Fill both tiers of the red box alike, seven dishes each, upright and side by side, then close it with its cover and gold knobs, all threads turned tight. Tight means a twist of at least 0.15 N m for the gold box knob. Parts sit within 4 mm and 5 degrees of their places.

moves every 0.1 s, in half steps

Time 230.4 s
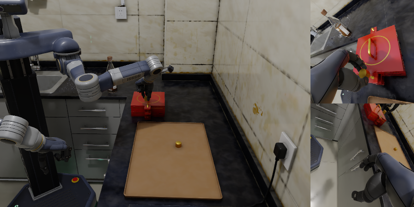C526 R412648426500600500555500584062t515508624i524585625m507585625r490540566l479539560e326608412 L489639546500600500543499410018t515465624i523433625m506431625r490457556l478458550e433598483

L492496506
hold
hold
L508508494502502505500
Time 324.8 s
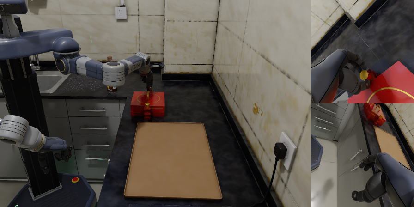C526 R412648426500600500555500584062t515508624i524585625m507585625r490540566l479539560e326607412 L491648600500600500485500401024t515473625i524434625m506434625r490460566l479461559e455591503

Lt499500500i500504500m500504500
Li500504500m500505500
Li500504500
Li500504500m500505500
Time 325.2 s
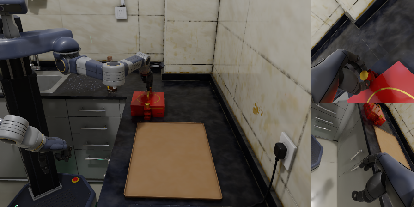C526 R412648426500600500555500584062t515508624i524585625m507585625r490540566l479539560e326607412 L491648600500600500485500401021t515474625i524438625m506438625r490460566l479461559e455591503

Lt501494499i500501500m500501500
Lt502482495i499505498m500505497r500499498l500500498
Lt503472491i498510496m499510495r500500497
Lt503470489i498513495m499513494l500500497
L497498501500508500500i498514495m499514494r500500497e498484499
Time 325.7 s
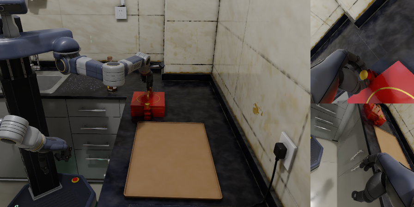C526 R412648426500600500555500584062t515508624i524585625m507585625r490540566l479539560e326607412 L491648600500600500485500401017t515471624i524438625m506439625r491460564l479461557e455591503

L497498501500528500500r500500497l501499498
L498498499498548499500t504471489r500500497l501499498
L498498499498558499500t503477492i498512496m500510495r500500497l501499498
L498498499500564500500t501479493m501509496l500500498e511458525
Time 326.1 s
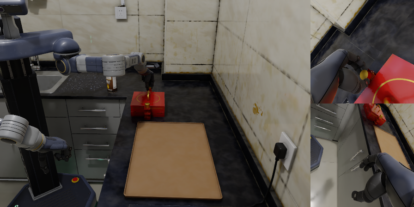C526 R412647426500600500555500584062t515508624i524585625m507585625r490540566l479539560e326608412 L491648600500600499456499410016t516470624i524438625m505440625r491460560l479460554e456581506

L496498499500568500500t501477492m501510496r499499497l500500498
L498498499500572500500t500478493m500509496l500500498
L499498497501576498500t501474491i497514495m499512495
L497498497501582498500t500480493i497511496m499509496r500499499l500499499e530498567
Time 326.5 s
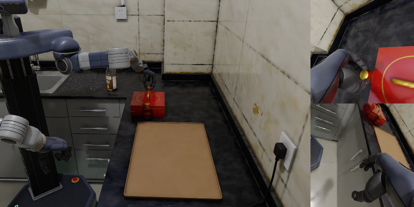C526 R412648426500600500555500584062t515508624i524585625m507585625r490540566l479539560e326607412 L491648600500600500416500445016t516470624i524438625m506440625r490459557l479460552e461577516

L496498499500586500500t501479493i498512496
L496498499500586500500t501476491i498514495m500511494r500499499l500499499e527500583
L496498499498586499500t500481494i498512496m500509496r500499499
L496498499498586499500e517508580
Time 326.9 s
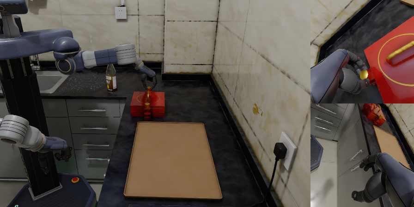C526 R412648426500600500555500584062t515508624i524585625m507585625r490540566l479539560e326608412 L491648600500600500400500506016t516470624i524438625m506440625r490458556l478458551e467578533

L496498499500584500500t500479493m500510496r500498499
L496498499500584500500t500480493m500509496e508516564
L494498500497578501500t500479493
L494498500497566501500t500476491i498514495m500510495e502510545
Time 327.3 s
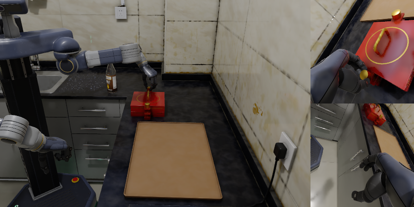C526 R412648426500600500555500584062t515508624i524585625m507585625r490540566l479539560e326608412 L492648600500600500423500563016t516470624i523437625m505440625r490457556l478458551e469581548

L494498500500546500500t499474490i498516494m500512494e499498529
L494496500500522500500t499472489i498517494
Lt498473489
hold
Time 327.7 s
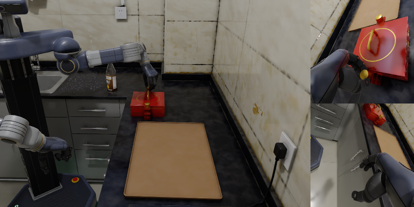C526 R412648426500600500555500584062t515508624i524585625m507585625r490540566l479539560e326608412 L491648600500600500438500579016t517470624i523437625m505441624r490457556l478458551e469581552

hold
L494498498500496500500t499485495i499510497m500506497
L494498498500490500500t501499500i500501500m500501500
L494498498502466501500t501502500i500499500m500498500
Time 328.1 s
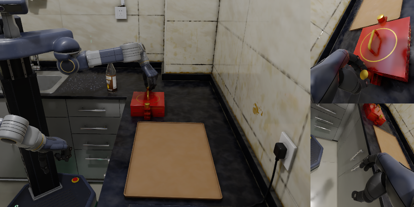C526 R412647426500600500555500584062t515508624i524585625m507585625r490540566l479539560e326608412 L491648600500600499434501575018t516471624i523436626m505440625r490457556l478458551e469581552

L496498499502442501500t501502500i500497500m500497500e498484461
L496498499500430500500t501503500i500496500m500497500
L496498499500432500500m500497500
L497498501500456500500t501502500
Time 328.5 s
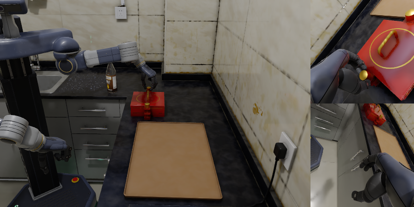C526 R412648426500600500555500584062t515508624i524585625m507585625r490540566l479539560e326608412 L491648600500600499407500536025t517474624i523432626m505436625r490457556l478458551e468578543

hold
Lm500498500r500501502l500501501
Lt499500500m501498500r500502504l500501504
Lt498495500i500505500m501503501r500503510l501502509
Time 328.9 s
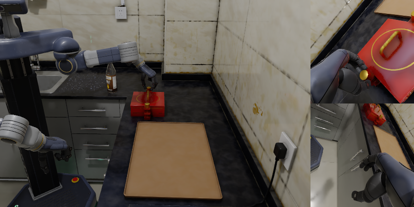C526 R412648426500600500555500584062t515508624i524585625m507585625r490540566l479539560e326608412 L491648600500600499406500534027t517475624i523432626m505434625r490458559l478459554e468578541

Li500506500
Lt499495500i500506500m501505500
Lt499500500i500504500m500501500
Lt501489497i499506498m500506497r500500499l500500499
Lt502478492i499511496m499511495r500500497l500500497
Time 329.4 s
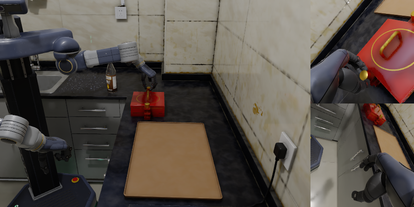C526 R412648426500600500555500584062t515508624i524585625m507585625r490540566l479539560e326608412 L491648600500600499406500534018t516471624i523438626m506438625r490460565l479461559e468578541

L496498501500502500500t503469488i498514494m499515493
L496498501500512500500t503471489r500500497l501500497
L496496501500524500500i497515495r500500497
L496496501500534500500t502472489l501499498
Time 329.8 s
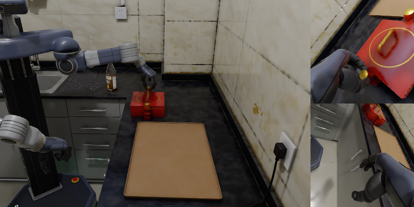C526 R412648426500600500555500584062t515508624i524585625m507585625r490540566l479539560e326608412 L491648600500600500411500545016t517469624i524437626m505439625r490460561l479461556e469579543

L496496499500542500500r500500497l500500498
L496498499500546500500
L496498499500544500500t498473489i498516494r500499497l500500498
L496498499500538500500e500506523
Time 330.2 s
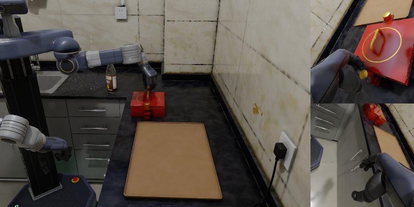C526 R412648426500600500555500584062t515508624i524585625m507585625r490540566l479539560e326608412 L491649600500600500430500571015t521468624i524437626m505440625r491459558l479460553e469582549

L496498501500530500500t494473489i498517494l500499498e498492518
L496496501500518500500m501512495r499499499
hold
hold
L496498501t495479493i497512496m500509496r500499499l500499499
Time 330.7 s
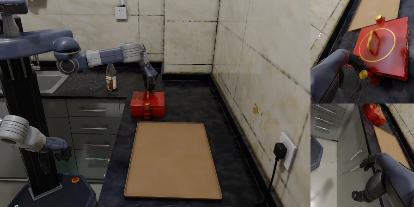C526 R412648426500600500555500584062t515508624i524585625m507585625r490540566l479539560e326608412 L491648600500600500438500578015t521469624i525438626m505439625r490458557l478459552e469581552

Lt498493498i499504499m500503499r500500499l500499500
Lt500501500i500499500m500499500r500501500l500501500
Lt500502500i500498500m500498500r500501501l500501501
Lt500503500i500497500m500497500
Lt500504500i500496500m500497500
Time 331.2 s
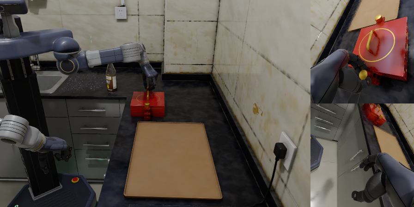C526 R412648426500600500555500584062t515508624i524585625m507585625r490540566l479539560e326608412 L491648600500600500438500578021t521471624i525435626m505436626r490459557l478460552e469581552

Lt497512500i500488499m500488499r500500503l500500502
Lt496519500i499482499m501480499r500501504l501500503
Lt495517500i499484500m501482500l501501503
Li499491500r500499504l500500502
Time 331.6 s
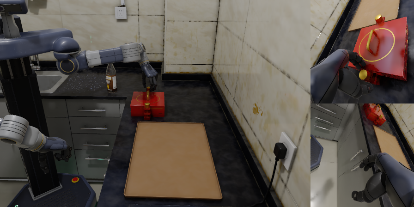C526 R412648426500600500555500584062t515508624i524585625m507585625r490540566l479539560e326608412 L491648600500600500438500578056t518488624i524418625m506418625r490460561l478460555e469581552

Lt498504500r500500504l500500502
Lr500499503l500500502
Lt499500500r500500502
Lr500500502l500500502
hold
L497496501
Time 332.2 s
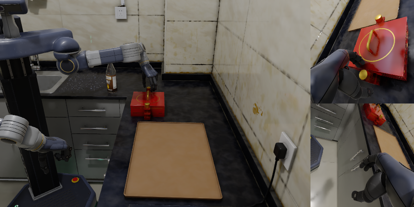C526 R412648426500600500555500584062t515508624i524585625m507585625r490540566l479539560e326608412 L491648600500600500438500578062t515492624i524415625m506414625r490460566l478460559e469581552

L497492501l501501501
L498468499e497478497
L498444499e498482495
L496432501e501500492
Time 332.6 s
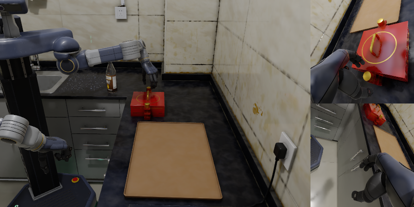C526 R412647426500600500555500584062t515508624i524585625m507585625r490540566l479539560e326607412 L491642600500600500438500578062t515492624i524415625m506414625r490460566l479461560e469579551

L496436501e503512492
L498460499e501506496
Le501504498
hold
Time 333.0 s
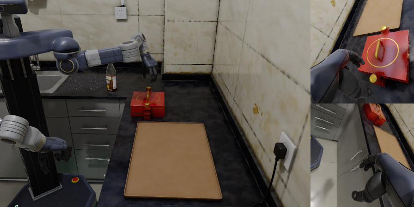C526 R412648426500600500555500584062t515508624i524585625m507585625r490540566l479539560e326608412 L491633600500600500438500578062t515492624i524415625m506414625r490460566l479461560e469580550

L497498501
hold
hold
hold
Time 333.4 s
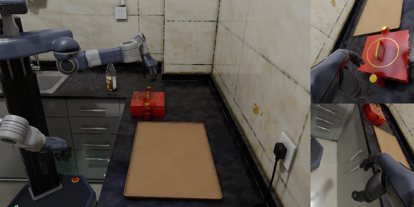C526 R412648426500600500555500584062t515508624i524585625m507585625r490540566l479539560e326607412 L491633600500600500438500578062t515492624i524415625m506414625r490460566l479461560e469580550

hold
hold
hold
hold
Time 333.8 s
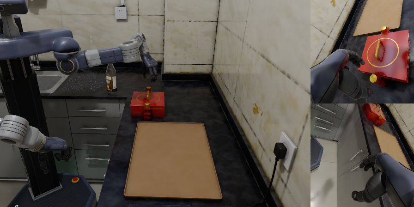C526 R412648426500600500555500584062t515508624i524585625m507585625r490540566l479539560e326607412 L491633600500600500438500578062t515492624i524415625m506414625r490460566l479461560e469580550

done
